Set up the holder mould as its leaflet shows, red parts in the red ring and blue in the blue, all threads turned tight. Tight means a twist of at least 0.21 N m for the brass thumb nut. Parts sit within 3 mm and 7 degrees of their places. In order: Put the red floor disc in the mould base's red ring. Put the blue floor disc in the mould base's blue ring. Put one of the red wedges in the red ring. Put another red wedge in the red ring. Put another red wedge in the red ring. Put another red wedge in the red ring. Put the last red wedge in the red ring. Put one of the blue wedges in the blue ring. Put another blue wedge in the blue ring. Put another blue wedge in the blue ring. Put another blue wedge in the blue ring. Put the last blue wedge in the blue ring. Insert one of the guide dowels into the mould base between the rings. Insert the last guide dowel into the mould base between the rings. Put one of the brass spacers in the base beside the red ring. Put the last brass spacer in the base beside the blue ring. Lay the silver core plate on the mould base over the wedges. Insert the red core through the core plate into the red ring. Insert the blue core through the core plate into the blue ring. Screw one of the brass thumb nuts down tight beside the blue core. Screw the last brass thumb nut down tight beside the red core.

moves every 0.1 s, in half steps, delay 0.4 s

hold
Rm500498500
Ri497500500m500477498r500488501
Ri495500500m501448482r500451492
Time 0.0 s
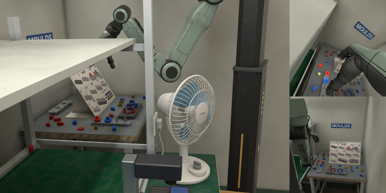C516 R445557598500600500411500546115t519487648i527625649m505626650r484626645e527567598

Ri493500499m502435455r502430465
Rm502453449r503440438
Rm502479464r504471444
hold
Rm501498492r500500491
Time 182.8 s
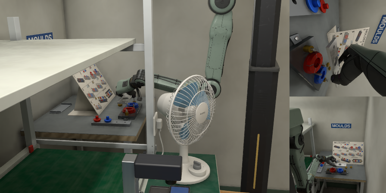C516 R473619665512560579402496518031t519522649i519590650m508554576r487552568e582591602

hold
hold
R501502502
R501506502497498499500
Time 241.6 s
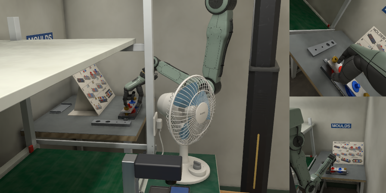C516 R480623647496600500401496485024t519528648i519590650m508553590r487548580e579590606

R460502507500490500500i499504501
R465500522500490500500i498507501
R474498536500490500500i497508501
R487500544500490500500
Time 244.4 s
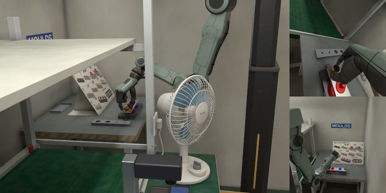C516 R470625641497600498416497445021t519528648i520584650m508553590r487548580e564587616

R523502531i501495499
R535502516i501494499
R539500498i501493499
R537500479i501492499
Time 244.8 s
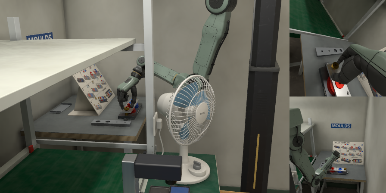C516 R471624645497600498416496445023t519528648i519587650m508553590r487548580e563587618

R529502461i501493499
R512502454
R493502458i500503500
R476504470i499506501
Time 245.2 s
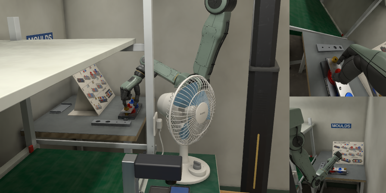C516 R477624650496600498415496447021t519528648i520583650m508553590r487548580e568588617

R466502486i499507501
R463500504i498509502
R464500518i498509502
R474500531i497506501
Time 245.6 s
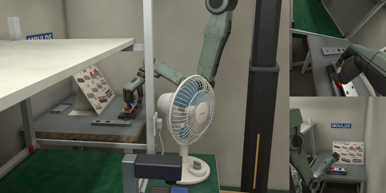C516 R479624641497600498416497445017t519528648i521576648m508553590r487548580e570589613

R491500539
R509500535
R523500526i499498500
R532500513i500497500
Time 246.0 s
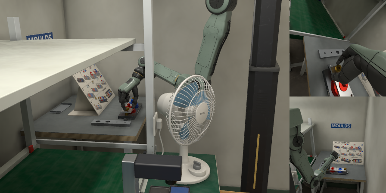C516 R472624642497600498417497445022t519528648i520586650m508553590r487548580e564587617

R538500500i500493499
R536502482i501489499
R532502462i501486498
R522504444i501488498
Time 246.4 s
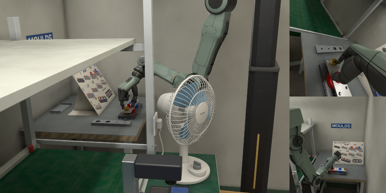C516 R474624649497600498416496445025t519528648i519592651m508553590r487548580e565587619

R503504440i500497499
R477502461i499502501
R463502485i499504501
R463502508i499506501
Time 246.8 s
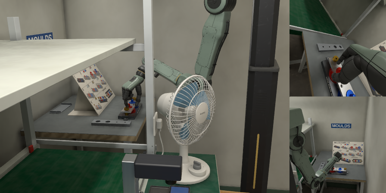C516 R480624647497600498415496448018t519528648i521578649m508553590r487548580e570589614

R466500517i498509501
R473502513i498505501
R481504500i499502500
R491502497i499500500
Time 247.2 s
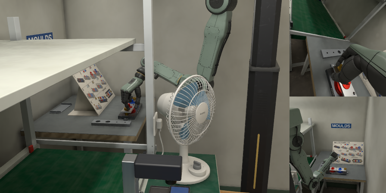C516 R475625639498600498417497445018t519528648i521577649m508553590r487548580e567588614

R497500497i500498500
hold
hold
hold
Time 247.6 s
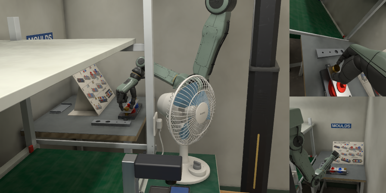C516 R470625641498600498416497445022t519528648i519586650m508553590r487548580e564587616

R508498504
R514496510
R509496522
R503498535
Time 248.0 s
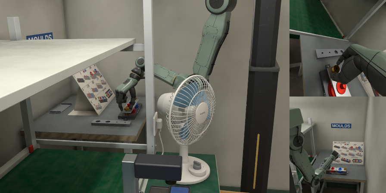C516 R470625640497600498416497445021t519528648i520584650m508553590r487548580e564587616

R510500537
R523500531i501495499
R519494525i501493498
R505488515
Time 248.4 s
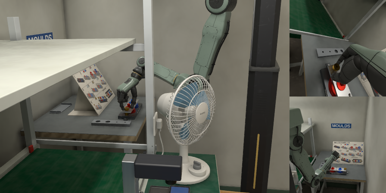C516 R472624644497600498416496445023t519528648i519587651m508553590r487548580e564587618

R483492493i501494499
R465500471i500500501
R476510453i500502501
R496514449
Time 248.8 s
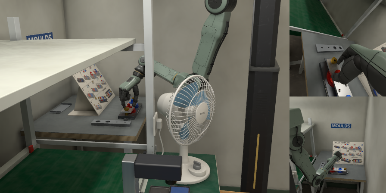C516 R474624650497600498416496446021t519528648i520584650m508553590r487548580e563586620

R506510467
hold
R500500500
hold
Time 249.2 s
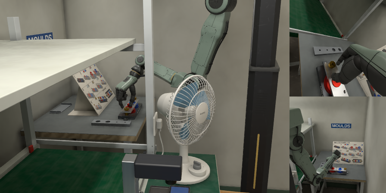C516 R470624643498600498416497445021t519528648i520583650m508553590r487548580e563587617

hold
hold
R500500500t500501500i500498500
R497500503t500504500i500495500
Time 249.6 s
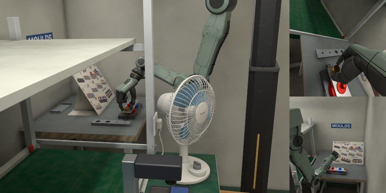C516 R470625640497600498416497445021t519528648i520584650m508553590r487548580e564587616

hold
Rt500504500i500495500
Rt500504500i500495500
Rt500499500i501495500
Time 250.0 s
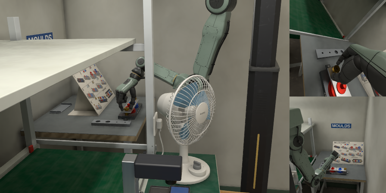C516 R470625640497600498416496445020t519529648i520583650m508553590r487548580e564587616

Ri500497500
Rt500503499i500496499m500500499r500500499
Rt501508499i501493498m500499496r500500497
R502500499500502500500i501493498r500500496
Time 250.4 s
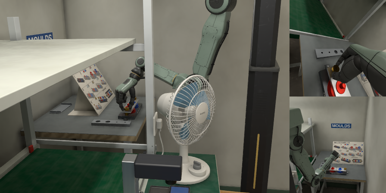C516 R470625641497600498416496445013t519532649i521577650m508553590r487548580e564587616

R502500499500516500500t501508499i501492498m500500496
R500500500500534500500m500500496r500500497
R500500500500550500500m500500496r500500497
R502500499500560500500m500500496r500500497
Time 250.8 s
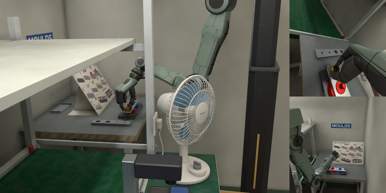C516 R470625641497600498416496445013t519532648i521576650m508553589r487548578e564587616

R502500499503564501500m500500496r500501497
R502500499503564501500m500500496r500501497
R502500499501562502500
R502500499500560500500m500501497r500501497
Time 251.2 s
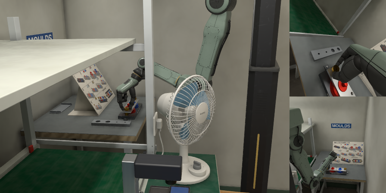C516 R470625641497600498404497472012t519533649i521575650m508552583r487548574e571589610

R500500500500560500500
R499500498502560499500
R501500497502560499500t503507498m500501499r500502499
R501500497502560499500
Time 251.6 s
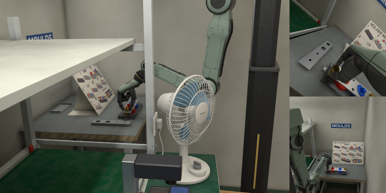C516 R470625641497600500402497519012t518533649i521576650m508552578r487549570e578590605

R499500498500562500500
R499500498500564500500
R499500498502564499500
R499500498501564497500
